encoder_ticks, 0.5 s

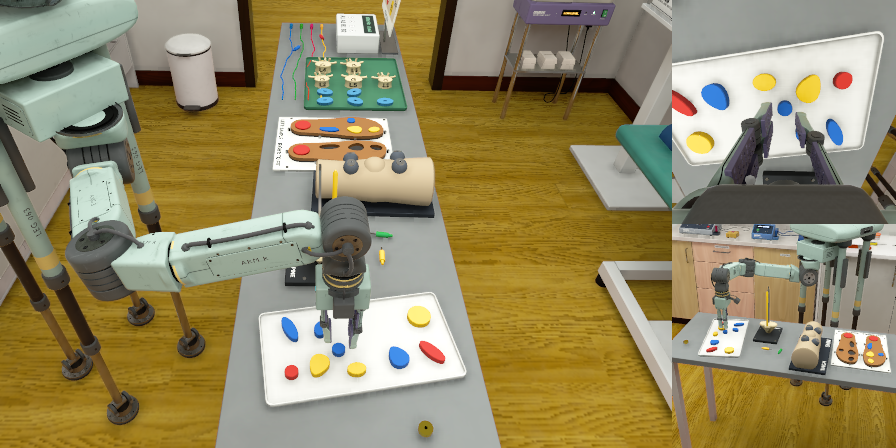R joints 39 98 -79 76 95 -102 92, 822 -3 63, 0 0 -100, -80 -59 0, 29. Torso joints 532. Base. Camera 1093 -448 798, -40 62 -68, 83 56 3
2488,3163,1150,2914,3131,883,3098,29,532,0,0,2048

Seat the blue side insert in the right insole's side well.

2492,3154,1147,2923,3123,890,3101,29,532,0,0,2048
